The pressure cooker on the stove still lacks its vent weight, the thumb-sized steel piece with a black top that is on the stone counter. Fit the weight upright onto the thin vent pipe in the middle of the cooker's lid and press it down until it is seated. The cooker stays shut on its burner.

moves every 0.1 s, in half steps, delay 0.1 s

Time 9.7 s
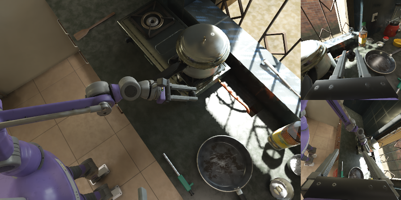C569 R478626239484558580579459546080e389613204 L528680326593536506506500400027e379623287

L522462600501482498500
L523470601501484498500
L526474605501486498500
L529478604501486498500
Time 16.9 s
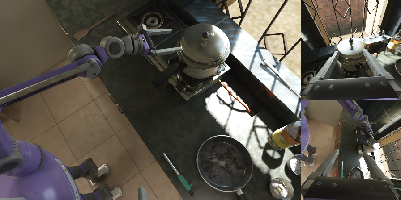C569 R478626239484558580579459546080e389613204 L509668374587535535537500407080e374623294

L500500500
hold
hold
hold
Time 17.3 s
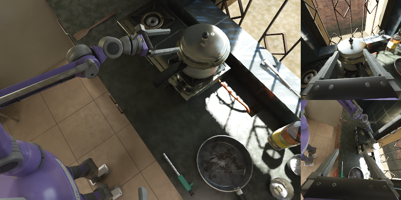C569 R478626239484558580579459546080e389613204 L508668374587536535537500407080e373622293

hold
hold
hold
hold
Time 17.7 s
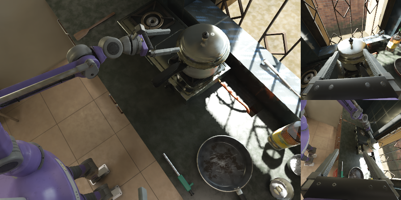C569 R478626239484558580579459546080e389613204 L508668374587536535537500407080e373622293

hold
hold
hold
hold
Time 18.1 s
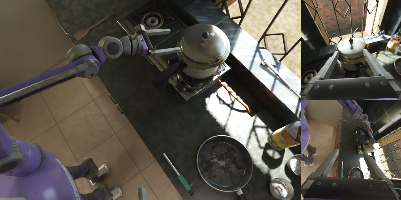C569 R478626239484558580579459546080e389613204 L508668374587536535537500407080e373622293

done
